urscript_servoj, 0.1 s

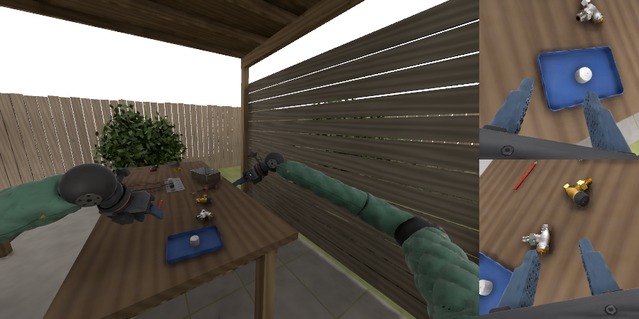R joints 71 62 -53 109 -90 57 8, 832 -293 182, 57 58 -58, 63 -76 -15, 43. L joints 87 47 -67 131 -110 79 63, 662 61 181, 54 -38 -75, -40 -90 16, 54. Torso joints 496. Camera 148 -36 459, 91 -35 -21, -36 -93 0
servoj([1.2444, 1.0824, -0.9314, 1.8998, -1.5791, 0.9934, 0.1421]) # right
rq_move(156) # right
servoj([1.5198, 0.8159, -1.1745, 2.2849, -1.9140, 1.3836, 1.1082]) # left
rq_move(129) # left
set_torso([0.496])

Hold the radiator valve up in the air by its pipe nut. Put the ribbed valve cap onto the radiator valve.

servoj([1.3145, 0.9800, -1.0038, 1.8679, -1.6979, 1.1403, 0.2862]) # right
servoj([1.5497, 0.7197, -1.2143, 2.2002, -1.8263, 1.5025, 1.1524]) # left
